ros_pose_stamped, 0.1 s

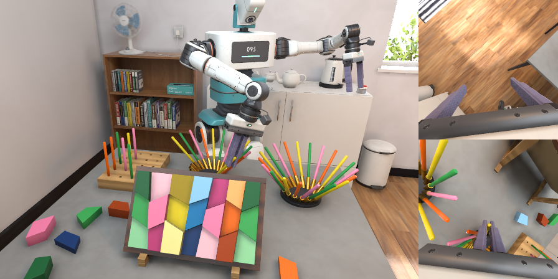R 586 -325 134, -6 -28 -96, -8 -96 28, 8. L 387 451 291, 24 9 -97, 34 -94 0, 128. Base. Camera 1362 -763 598, -84 38 -39, 41 91 1
right_pose: {position: {x: 0.5862, y: -0.3254, z: 0.1345}, orientation: {x: 0.988, y: -0.043, z: -0.027, w: 0.143}}
right_gripper: {position: 0.0083}
left_pose: {position: {x: 0.3866, y: 0.4514, z: 0.2910}, orientation: {x: -0.976, y: -0.173, z: -0.129, w: 0.022}}
left_gripper: {position: 0.1280}
base: {forward: 0.0000, left: 0.0000, turn_left: 0.000}

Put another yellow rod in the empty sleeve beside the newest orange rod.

right_pose: {position: {x: 0.5765, y: -0.3283, z: 0.1230}, orientation: {x: 0.989, y: -0.044, z: -0.028, w: 0.142}}
right_gripper: {position: 0.0000}
left_pose: {position: {x: 0.3866, y: 0.4515, z: 0.2910}, orientation: {x: -0.976, y: -0.173, z: -0.129, w: 0.023}}
base: {forward: -0.0002, left: 0.0000, turn_left: 0.000}
